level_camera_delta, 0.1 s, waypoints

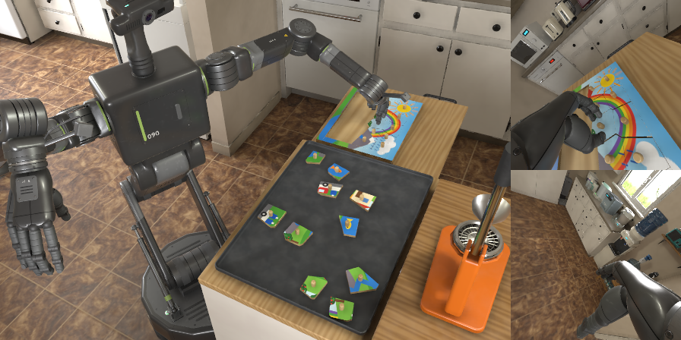R -402 642 535, 0 100 0, 14 0 -99, 96, tips 15 -12 123, 21 106 124, 4 106 125, -13 107 122, -28 104 102. L 362 1083 1393, 1 100 2, -39 2 -92, 27, tips 14 -26 124, 24 -67 125, 6 -69 125, -10 -42 60, -22 -41 55. Base. Camera 1102, -6 68 73, 100 8 0

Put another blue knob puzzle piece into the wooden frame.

R499500500500498500500 L470464423499521501501t500500500i500498500m500501500r500500503l501502505 B500500500
